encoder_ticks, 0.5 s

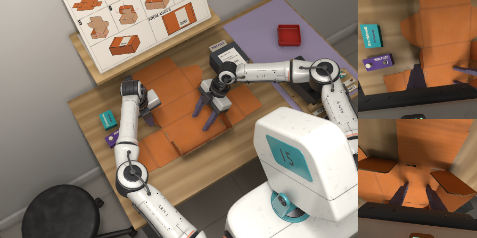R joints 93 24 -104 76 -65 59 -48, 537 -24 19, -1 44 -90, -100 -2 0, 60. L joints 97 16 -104 48 -72 82 -150, 618 147 54, 0 -11 -99, 1 -99 11, 0. Torso joints 296. Base. Camera -45 313 1341, 43 -18 -89, -51 -86 -7
3105,2325,860,2914,1311,2721,1506,60,3146,2235,862,2598,1234,2978,347,0,296,0,0,2048

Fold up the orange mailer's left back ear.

3090,2318,850,2907,1299,2706,1504,60,3090,2269,925,2604,1322,2893,297,0,296,0,0,2048
